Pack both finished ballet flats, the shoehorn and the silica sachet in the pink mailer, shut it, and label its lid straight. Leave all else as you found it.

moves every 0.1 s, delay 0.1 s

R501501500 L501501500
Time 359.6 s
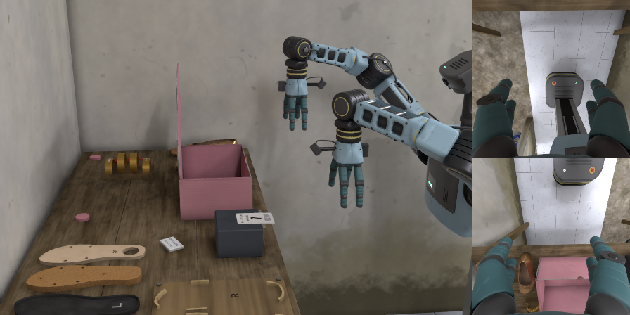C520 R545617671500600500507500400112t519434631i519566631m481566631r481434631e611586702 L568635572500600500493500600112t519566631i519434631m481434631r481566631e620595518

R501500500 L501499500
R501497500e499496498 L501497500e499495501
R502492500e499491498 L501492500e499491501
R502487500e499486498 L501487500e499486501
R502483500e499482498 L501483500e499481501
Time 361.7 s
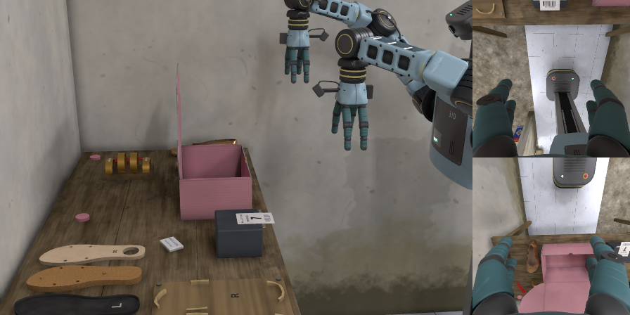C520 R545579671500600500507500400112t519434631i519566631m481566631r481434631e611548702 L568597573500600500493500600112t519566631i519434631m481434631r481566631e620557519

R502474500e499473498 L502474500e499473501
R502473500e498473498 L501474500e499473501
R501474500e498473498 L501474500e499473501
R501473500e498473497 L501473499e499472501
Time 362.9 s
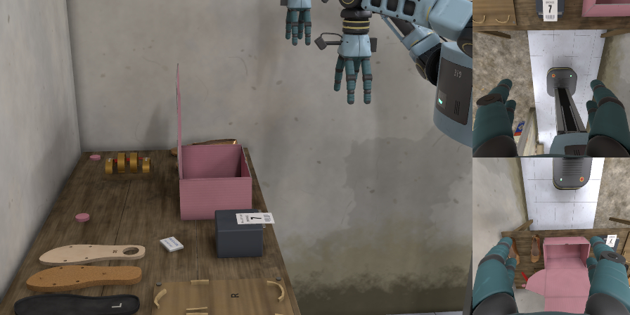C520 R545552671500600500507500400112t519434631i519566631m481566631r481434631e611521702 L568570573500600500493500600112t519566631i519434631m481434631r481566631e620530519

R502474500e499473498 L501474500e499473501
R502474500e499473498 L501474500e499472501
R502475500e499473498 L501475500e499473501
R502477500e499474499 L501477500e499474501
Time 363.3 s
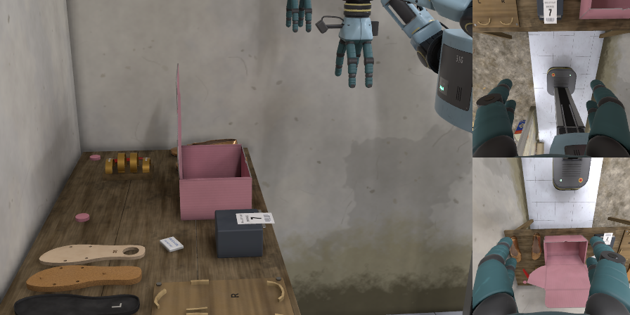C520 R545543671500600500507500400112t519434631i519566631m481566631r481434631e611512702 L568561573500600500493500600112t519566631i519434631m481434631r481566631e620521519

R502481500e499476500 L502481500e499476500
R502486500e498481500 L502486500e499481500
R501492500e498488499 L502492500e499488500
L501496500
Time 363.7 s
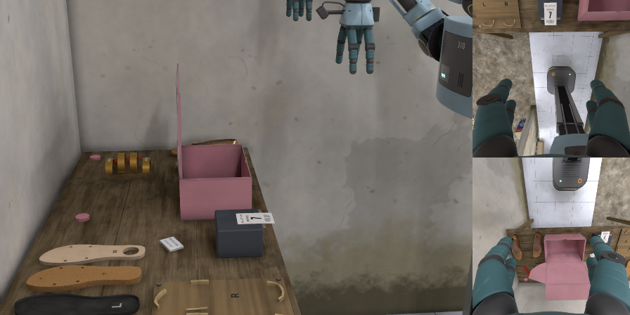C520 R545537671500600500507500400112t519434631i519566631m481566631r481434631e611505702 L568555573500600500493500600112t519566631i519434631m481434631r481566631e620514518

R501499500
hold
hold
hold
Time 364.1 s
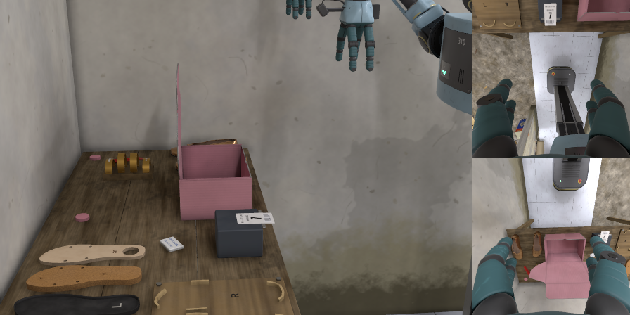C520 R545536671500600500507500400112t519434631i519566631m481566631r481434631e611505702 L568554573500600500493500600112t519566631i519434631m481434631r481566631e620514518

hold
L503502503503501499500
L506504509507502498500
L511507517514503495500e500506494
L516508526522504493500e501509491
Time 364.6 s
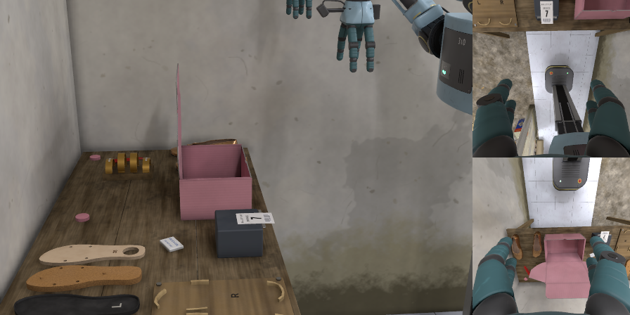C520 R545536671500600500507500400112t519434631i519566631m481566631r481434631e611504702 L569555575502600507495493600112t519566631i519434631m481434631r481566631e620515517

L521506535530504490500e502513487
L525499543538503488500e503518483
L528489549545501485500e504523479
L528476551552497483500e507527476
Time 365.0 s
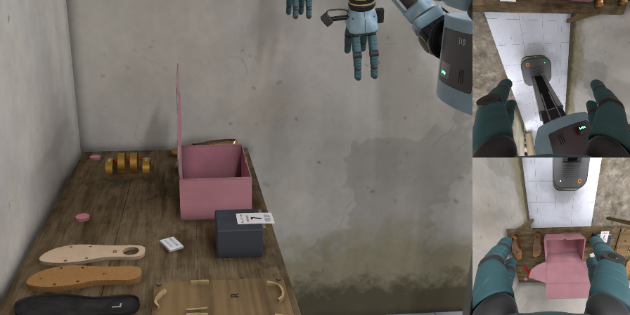C520 R545536671500600500507500400112t519434631i519566631m481566631r481434631e611505702 L576555590515589544496457590112t519566631i519434631m481434631r481566631e622520512

L523461547557492481500e510530474
L514445539561485478500e514532473
L499433526562477474500e517534473
L479426510561469469500e519534475
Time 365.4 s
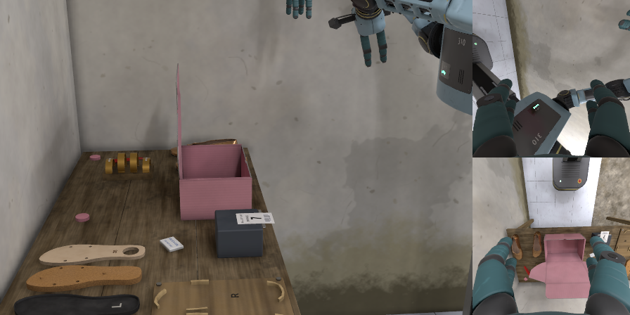C520 R545536671500600500507500400112t519434631i519566631m481566631r481434631e611505702 L582538605520538590472414543112t519566631i519434631m481434631r481566631e626530503

L456429493557460462500e519531479
L436443479549454455500e517527483
L424465472539453447500e511520489
L422491471529455442500e504511495
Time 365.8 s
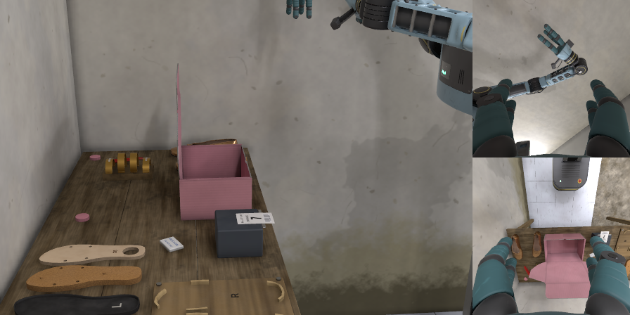C520 R545536670500600500507500400112t519434631i519566631m481566631r481434631e611505702 L563516601476481595432434469112t519566631i519434631m481434631r481566631e632539497

L430516475521459438500e496505501
L443536480514463437500e490500505
L462555486508467435500e487497507
L483566489503470435500e484495509
